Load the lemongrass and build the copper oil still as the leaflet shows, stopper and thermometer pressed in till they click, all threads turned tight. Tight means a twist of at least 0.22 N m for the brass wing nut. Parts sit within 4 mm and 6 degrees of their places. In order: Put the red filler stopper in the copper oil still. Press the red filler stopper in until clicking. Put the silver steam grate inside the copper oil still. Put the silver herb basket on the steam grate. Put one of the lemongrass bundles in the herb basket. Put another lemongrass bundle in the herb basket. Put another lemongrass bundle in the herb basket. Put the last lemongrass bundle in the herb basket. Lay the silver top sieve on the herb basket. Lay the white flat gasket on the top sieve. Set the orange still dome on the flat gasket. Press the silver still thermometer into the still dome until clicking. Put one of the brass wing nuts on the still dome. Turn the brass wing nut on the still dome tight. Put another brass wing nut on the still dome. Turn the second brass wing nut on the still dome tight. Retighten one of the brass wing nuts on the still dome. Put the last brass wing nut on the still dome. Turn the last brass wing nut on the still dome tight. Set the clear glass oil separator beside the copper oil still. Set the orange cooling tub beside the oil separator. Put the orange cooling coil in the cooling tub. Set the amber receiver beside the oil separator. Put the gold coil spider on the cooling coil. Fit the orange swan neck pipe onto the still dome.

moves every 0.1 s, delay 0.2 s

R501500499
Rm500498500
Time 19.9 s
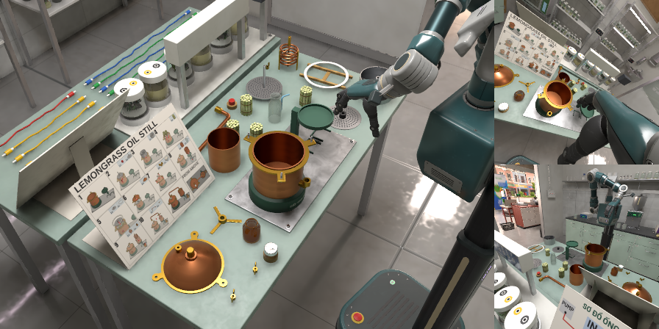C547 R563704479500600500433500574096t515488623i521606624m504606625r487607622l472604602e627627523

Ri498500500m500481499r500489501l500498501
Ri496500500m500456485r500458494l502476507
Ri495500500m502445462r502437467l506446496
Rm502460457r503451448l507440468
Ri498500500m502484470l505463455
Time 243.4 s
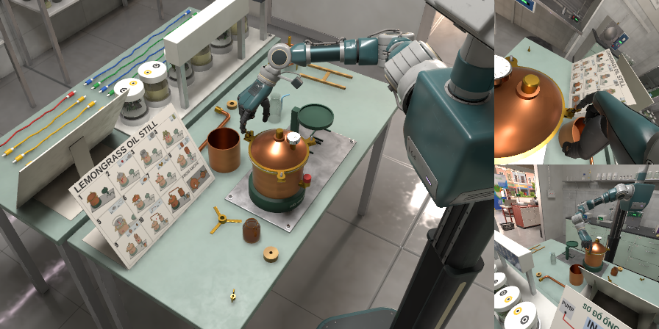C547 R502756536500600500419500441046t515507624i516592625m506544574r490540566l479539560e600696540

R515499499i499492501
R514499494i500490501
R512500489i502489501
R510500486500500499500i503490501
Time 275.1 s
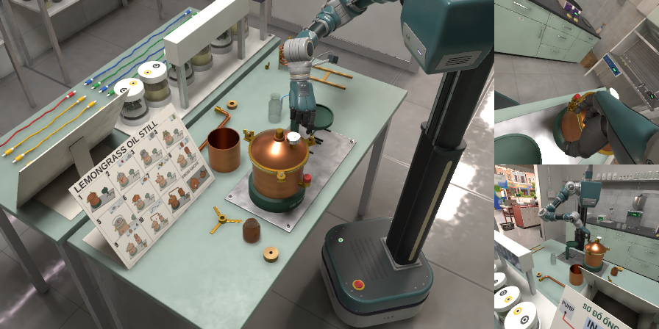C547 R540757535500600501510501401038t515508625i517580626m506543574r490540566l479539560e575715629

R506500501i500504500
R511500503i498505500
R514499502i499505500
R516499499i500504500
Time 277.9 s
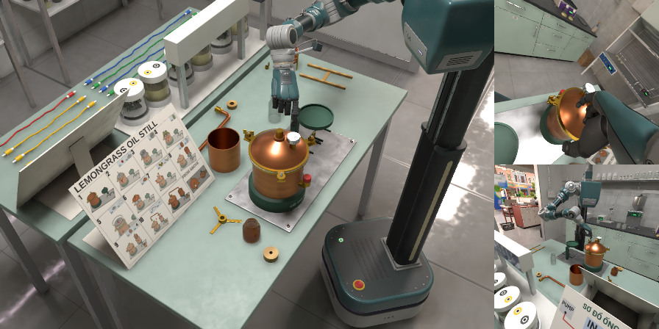C547 R521746536500600501508501400044t515508625i517590625m506543574r490540566l479539560e563712623

R450500495500502501500i499499500
R458504496500502501500
R469508497500502501500
R484511498
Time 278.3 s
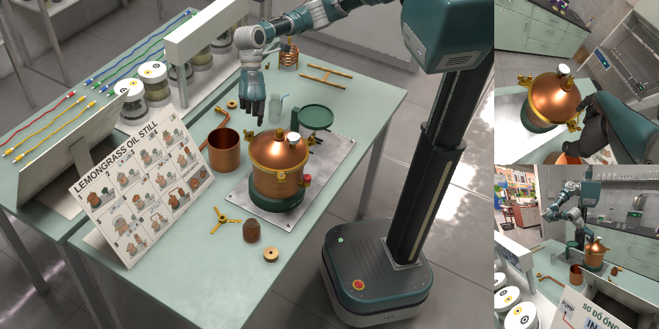C547 R499746534501600501505501400042t515508625i515586625m506543574r490540566l479539560e553710613

R496511499
R501507500
hold
hold
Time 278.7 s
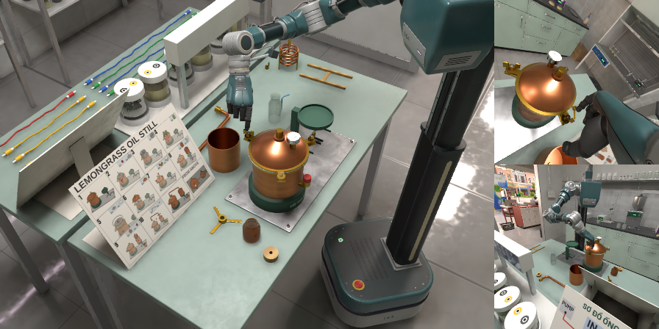C547 R495750534500600501504501400042t515508625i515586625m506543574r490540566l479539560e551711610

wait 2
R501504499
R500508500
R501511500
R501510499
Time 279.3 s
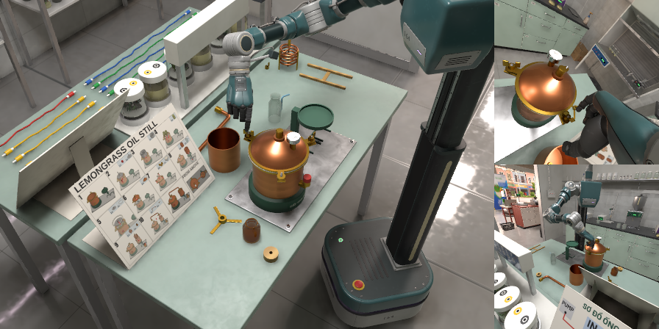C547 R494752534500600501504501400042t515508625i515586625m506543574r490540566l479539560e552712610

R501509499
R501507499
R502504499
hold
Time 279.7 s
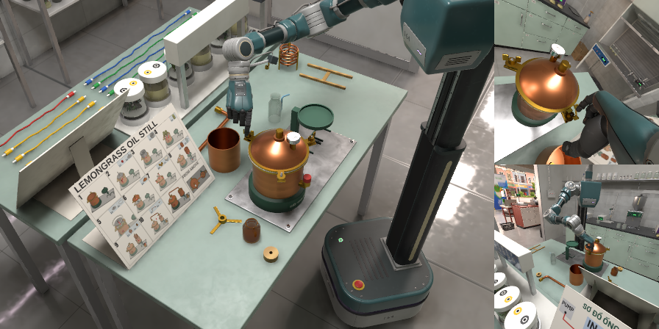C547 R494755534500600501504501400042t515508625i515586625m506543574r490540566l479539560e552713609

hold
hold
R497500503
R494499507
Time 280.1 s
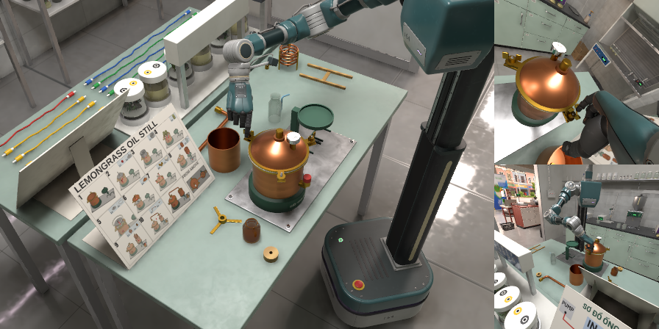C547 R494757534500600501504501400042t515508625i515586625m506543574r490540566l479539560e553713609

R495499509
R498499510
R501500510
R504500510
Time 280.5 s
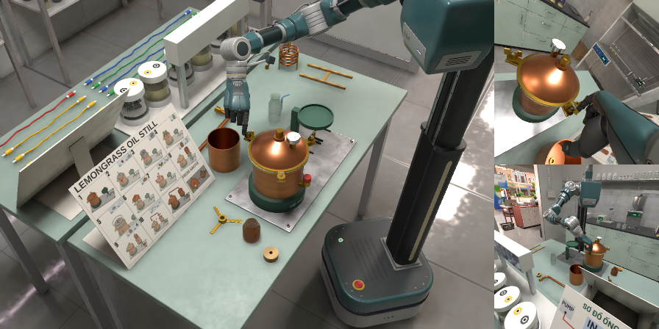C547 R492757537500600501504501400042t515508625i515587625m506543574r490540566l479539560e552712610

R507500510i500494501
R510500508i501490501
R513500505i502487501
R514500503i504485502
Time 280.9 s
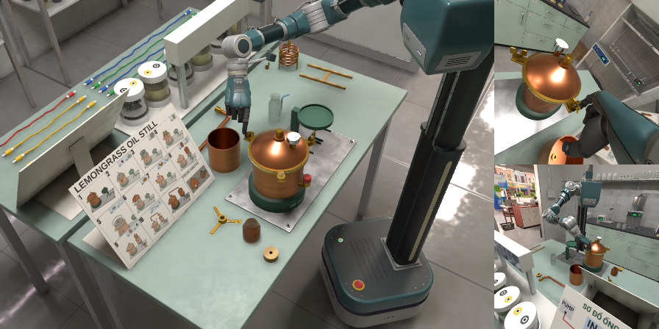C547 R493756541499600501503501400047t515507625i512596624m506543574r490540566l479539560e555712614

R512500501i505484502
Ri505484501
Ri506483501
Ri506483501
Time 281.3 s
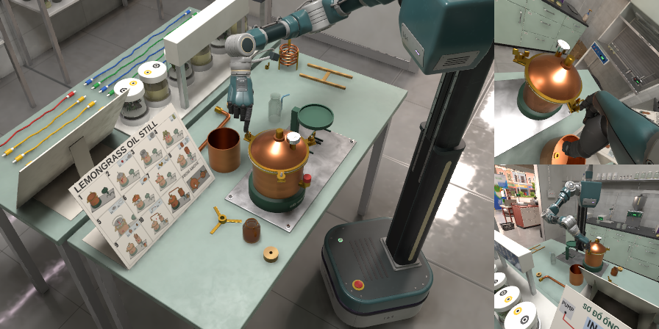C547 R495756541499600501501501400045t515508625i512592625m506543574r490540566l479539560e556712615

Ri507482500
Ri507482500
Ri508482500
Ri507483500
